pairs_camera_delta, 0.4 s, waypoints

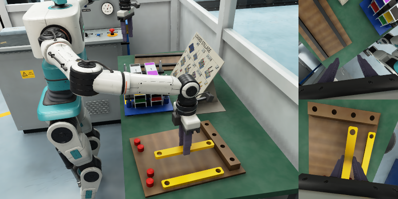R 128 175 897, 4 84 54, 24 52 -82, 29. L -131 -383 1517, 3 84 55, -38 52 -76, 68. Base. Camera 1539, -4 -84 -55

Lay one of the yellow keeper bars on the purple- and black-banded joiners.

R: position x=-45 y=-122 z=+92 rotation rx=+0.2 ry=+1.3 rz=+1.1 grip=-29 | L: position x=+0 y=+0 z=+0 | base forward=+0 left=+0 turn_left=+0.0
